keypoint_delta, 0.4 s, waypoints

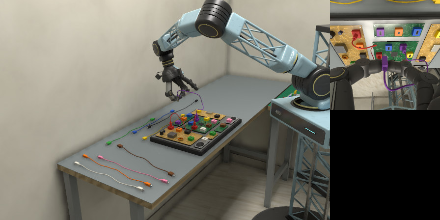R 58 572 1646, 28 95 -17, 61 -4 79, 3, tips 0 -15 157, 30 126 155, 0 11 159, -30 126 155. Base. Camera 739, -1 36 93, 100 3 0

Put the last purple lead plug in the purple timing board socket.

R494574490507498502501498495t500521485i500500500m500468474r500500500 B500500500
